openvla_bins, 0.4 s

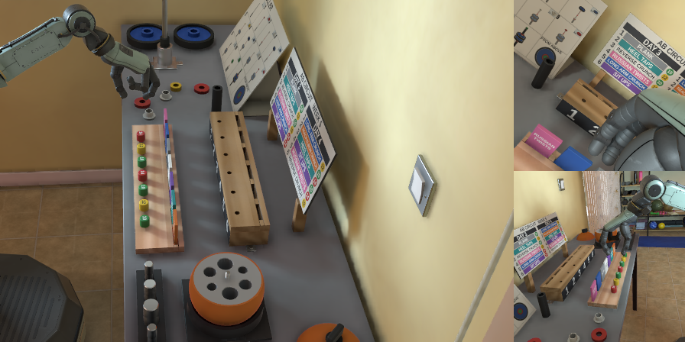R -336 -218 1870, -5 77 64, 99 -6 15, 40, tips 19 27 149, 31 85 150, 8 86 150, -13 48 80. Base. Camera 1254, 8 -77 -63

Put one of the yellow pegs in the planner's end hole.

129 128 128 128 128 128 89 128 128 128 128 128 128 128 128 128 128 128 128 148 128 128
